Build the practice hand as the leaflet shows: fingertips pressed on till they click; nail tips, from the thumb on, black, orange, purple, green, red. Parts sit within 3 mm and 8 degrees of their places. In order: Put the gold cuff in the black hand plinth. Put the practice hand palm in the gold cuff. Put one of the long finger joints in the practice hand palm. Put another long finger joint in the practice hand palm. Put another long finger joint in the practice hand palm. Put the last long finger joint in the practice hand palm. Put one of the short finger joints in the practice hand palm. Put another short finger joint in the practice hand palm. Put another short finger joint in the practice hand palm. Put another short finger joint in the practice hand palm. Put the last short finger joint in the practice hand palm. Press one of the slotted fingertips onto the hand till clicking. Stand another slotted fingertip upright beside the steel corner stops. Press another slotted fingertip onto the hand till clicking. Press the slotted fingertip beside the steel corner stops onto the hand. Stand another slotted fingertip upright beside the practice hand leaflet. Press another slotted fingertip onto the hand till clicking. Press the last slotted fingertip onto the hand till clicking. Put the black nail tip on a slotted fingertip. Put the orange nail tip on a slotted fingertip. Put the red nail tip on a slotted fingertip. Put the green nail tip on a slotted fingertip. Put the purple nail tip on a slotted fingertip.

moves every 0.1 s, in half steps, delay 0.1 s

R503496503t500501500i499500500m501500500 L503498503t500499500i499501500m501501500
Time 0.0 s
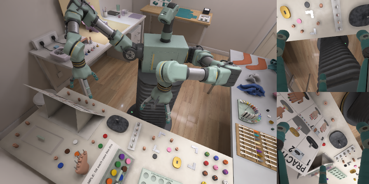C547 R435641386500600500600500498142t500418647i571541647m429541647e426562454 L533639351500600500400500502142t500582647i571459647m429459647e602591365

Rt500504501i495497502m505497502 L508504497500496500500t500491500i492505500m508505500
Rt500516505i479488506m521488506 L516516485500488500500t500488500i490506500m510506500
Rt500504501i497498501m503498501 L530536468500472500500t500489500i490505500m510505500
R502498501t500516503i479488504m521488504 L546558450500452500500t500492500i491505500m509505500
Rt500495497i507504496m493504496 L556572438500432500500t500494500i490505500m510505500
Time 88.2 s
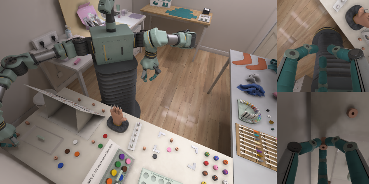C547 R339697325496599485574513566012t500488646i513506646m486507646e340621403 L521631398500600500441500419023t500520646i517490646m483490646e576590438

R629438474500466500500
R636442474500464500500
R638442474498460499500
R637444479498458499500
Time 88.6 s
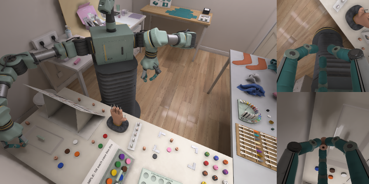C547 R358688321498599484562513577012t500488646i513506646m486507646e344617398 L521631398500600500441500419023t500520646i517490646m483490646e576590438

R636442480498454499500
R636444486500452500500e560468449
R637444491500452500500e562464453
R635444497498452499500e561462457
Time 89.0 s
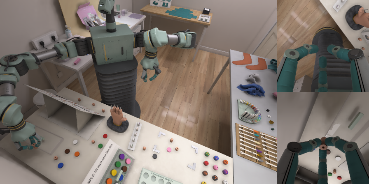C547 R381679317503599484541514590012t500488646i513506646m486507646e352612392 L521631398500600500441500419023t500520646i517490646m483490646e576590438

R632444503500450497500e561468460
R628444508498450499500i487496494m512496495
R626444513498450499500
R626444519498450499500
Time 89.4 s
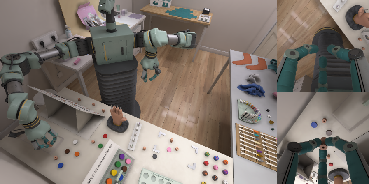C547 R403670317508599485514514598012t500488646i513506646m486507646e361606386 L521631398500600500441500419023t500520646i517490646m483490646e576590438

R624446525501450498500
R623446529500450500500
R622446536500450500500
R619444542498450499500
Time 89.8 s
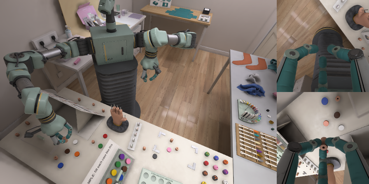C547 R423662320512599488486514598012t500488646i513507647m486508647e370601381 L521631398500600500441500419023t500520646i517490646m483490646e576590438

R619446549498450499500
R616444555500450497500
R615444562500450500500
R614444570500450500500
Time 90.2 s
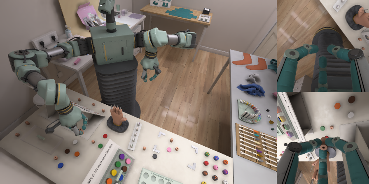C547 R443653327515598491459515590012t500488646i513507647m486508647e380596378 L521631398500600500441500419023t500520646i517490646m483490646e576590438

R613446577500450500500
R614448582500452497500t500505497m513495493
R614454588500454497500
R614462591500456497500
